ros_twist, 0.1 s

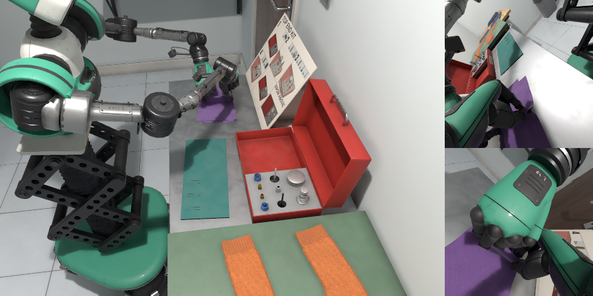R 550 171 31, 14 -1 -99, 4 100 0, 0, tips 14 35 125, 17 50 125, 7 43 64, -10 41 58, -21 40 52. L 461 175 32, 14 -1 -99, 3 100 0, 0, tips 12 -38 125, 18 -52 126, 6 -43 67, -10 -40 59, -21 -40 54. Base. Camera 431 -915 836, 6 71 -70, 99 -11 -3

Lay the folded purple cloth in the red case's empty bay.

right_twist: {linear: {x: -0.003, y: -0.047, z: 0.193}, angular: {x: 0.00, y: -0.18, z: -0.01}}
right_gripper: {position: 0.000}
right_thumb: {thumb_x: 0.000, thumb_y: 0.000, thumb_z: 0.000}
right_index: {index_x: 0.000, index_y: 0.000, index_z: 0.000}
right_middle: {middle_x: 0.000, middle_y: 0.000, middle_z: 0.000}
right_ring: {ring_x: 0.001, ring_y: 0.006, ring_z: -0.011}
right_little: {little_x: 0.000, little_y: 0.000, little_z: 0.000}
left_twist: {linear: {x: 0.004, y: -0.050, z: 0.194}, angular: {x: 0.00, y: -0.17, z: 0.00}}
left_gripper: {position: 0.000}
left_thumb: {thumb_x: -0.007, thumb_y: 0.054, thumb_z: 0.028}
left_index: {index_x: -0.011, index_y: -0.052, index_z: 0.036}
left_middle: {middle_x: 0.000, middle_y: 0.000, middle_z: -0.018}
left_ring: {ring_x: 0.000, ring_y: 0.000, ring_z: 0.000}
left_little: {little_x: -0.003, little_y: -0.009, little_z: -0.013}
cmd_vel: {linear: {x: 0.000, y: 0.000}, angular: {z: 0.00}}
